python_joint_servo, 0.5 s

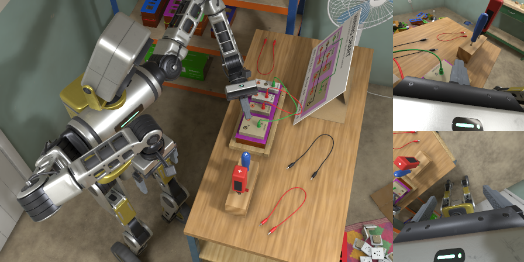R joints 135 31 -95 105 -48 98 -106, 330 -91 403, 0 0 -100, 0 -100 0, 110. L joints 30 119 -88 126 -136 -36 19, 288 364 146, 73 -53 -43, -59 -81 -1, 0. Torso joints 471. Base. Camera 878 -436 1505, -42 39 -82, 75 66 -7
right.servo_j([2.354, 0.546, -1.666, 1.825, -0.845, 1.707, -1.843])
right.gripper.move(0.110)
left.servo_j([0.517, 2.074, -1.540, 2.205, -2.377, -0.625, 0.332])
left.gripper.move(0.000)
torso.move(0.471)
base.move(0.000, 0.000, 0.000)

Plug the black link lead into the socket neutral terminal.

right.servo_j([2.354, 0.545, -1.666, 1.824, -0.845, 1.707, -1.844])
left.servo_j([0.520, 1.982, -1.587, 2.149, -2.356, -0.626, 0.264])
